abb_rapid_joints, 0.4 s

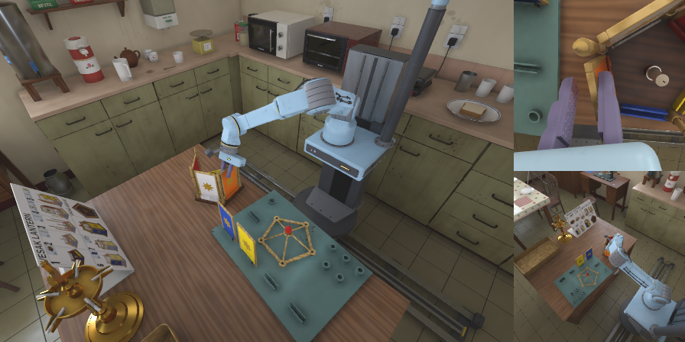R joints -17 58 -60 100 75 67 66, 654 -155 164, 49 10 -87, 20 -98 0, 21. Torso joints 537. Base. Camera 1033 474 843, -48 -54 -69, -73 69 -3
MoveAbsJ [-17.5,58.1,-60.3,99.9,75.1,67.4,66.3], vmax, fine, tool0;
g_MoveTo 21.0;
Set_torso [537.2];
Set_base [0.0,0.0,0.0];

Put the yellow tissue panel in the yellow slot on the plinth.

MoveAbsJ [-17.0,56.9,-60.9,98.8,72.7,68.1,67.6], vmax, fine, tool0;
Set_base [0.0,-0.1,0.0];
